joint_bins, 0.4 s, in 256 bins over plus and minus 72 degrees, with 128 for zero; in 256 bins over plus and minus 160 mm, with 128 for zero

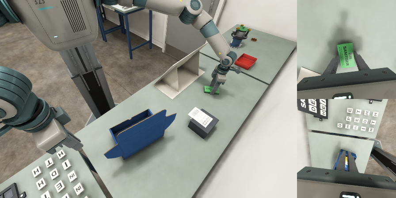R joints 85 36 -83 104 -92 91 -32, 599 -150 302, 0 7 -100, -99 -16 -1, 9. L joints 67 60 -107 50 -74 55 -149, 559 695 14, 0 0 -100, 71 -70 0, 57. Torso joints 907. Base. Camera 856 -40 723, -53 34 -78, 55 84 -1

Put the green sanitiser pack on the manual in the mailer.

128 128 128 128 128 128 128 0 128 128 128 129 127 128 129 104 128 128 128 128
